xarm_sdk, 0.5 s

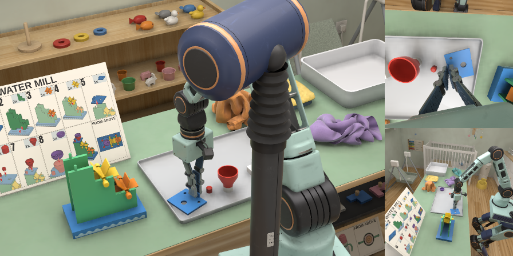R 441 116 33, 0 0 -100, -45 89 -1, 5. Base. Camera -823 464 1070, 81 -22 -54, -29 -96 -3
arm.set_servo_cartesian([440.7, 116.4, 33.5, -179.7, 0.0, -153.3])
arm.set_gripper_position(29)
base.move(0.0, 0.0, 0.0)

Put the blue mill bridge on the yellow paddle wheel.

arm.set_servo_cartesian([441.0, 116.4, 68.0, -179.7, 0.0, -153.3])
arm.set_gripper_position(1)
